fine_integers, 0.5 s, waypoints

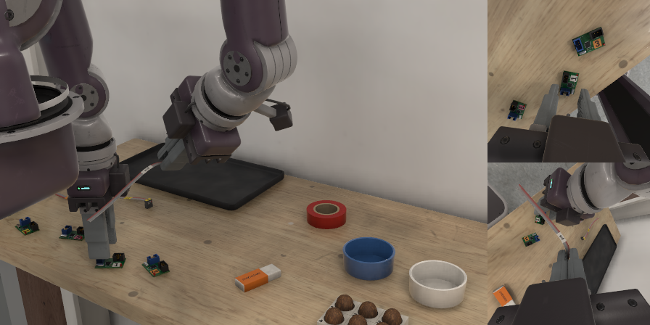R 350 -93 170, 10 72 -69, 39 61 69, 5. L 300 10 37, -1 1 -100, -82 -57 0, 31. Camera -226 -653 493, 73 56 -39, 59 -80 -5
35008,-9344,16983,-6285,-27555,-12093,493,29971,966,3670,-27758,14574,194,3132

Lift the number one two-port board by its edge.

35132,-9252,16963,-6282,-27553,-12082,12,30271,770,1611,-27736,14765,99,3132
